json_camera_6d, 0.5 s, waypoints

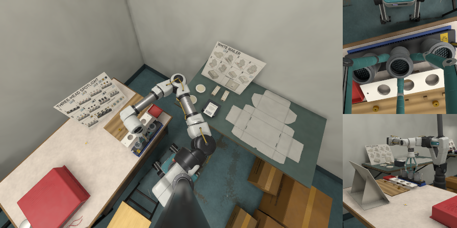R -200 164 882, 0 36 93, -98 18 -7, 49, tips 0 -31 199, 26 15 199, -27 17 199. Base. Camera 986, 0 -36 -93
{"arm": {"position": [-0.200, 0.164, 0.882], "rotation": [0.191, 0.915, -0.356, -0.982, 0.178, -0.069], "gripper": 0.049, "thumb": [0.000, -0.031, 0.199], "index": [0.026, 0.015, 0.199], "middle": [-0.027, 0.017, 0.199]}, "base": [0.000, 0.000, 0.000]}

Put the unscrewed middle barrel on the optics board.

{"arm": {"position": [-0.204, 0.131, 0.814], "rotation": [0.431, 0.843, -0.323, -0.902, 0.402, -0.155], "gripper": 0.034, "thumb": [0.000, -0.010, 0.193], "index": [0.001, -0.001, 0.190], "middle": [-0.002, 0.000, 0.190]}, "base": [0.000, 0.000, 0.000]}
